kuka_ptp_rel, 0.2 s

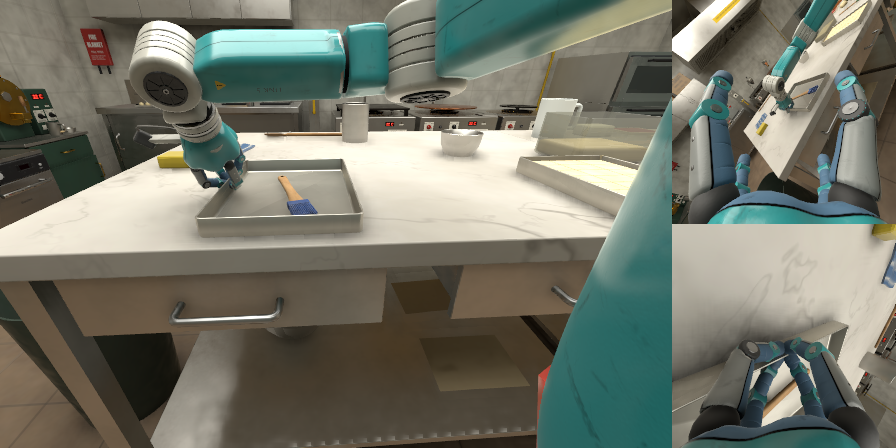R joints 65 43 -62 85 -141 93 -39, 601 -305 27, 42 -43 -80, -9 -90 43, 2, tips 0 -7 121, 7 0 123, 0 8 123, -8 0 122. L joints 24 30 1 121 -78 69 -126, 402 127 227, 13 -99 -7, -99 -13 -2, 126, tips 0 73 123, 73 0 123, 0 -73 123, -73 0 123. Torso joints 462. Camera 137 -69 185, 59 -67 -45, -75 -66 0

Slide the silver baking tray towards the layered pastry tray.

R: PTP_REL {A1 0.12, A2 -0.14, A3 -0.01, A4 -0.21, A5 0.03, A6 0.00, A7 -0.06}
R: GRIP(0.0)
R: SET_thumb({thumb_x 0.0, thumb_y -10.2, thumb_z 6.5})
R: SET_index({index_x 16.4, index_y 0.0, index_z 13.5})
R: SET_middle({middle_x 0.0, middle_y 16.2, middle_z 12.1})
R: SET_ring({ring_x -14.9, ring_y 0.0, ring_z 11.0})
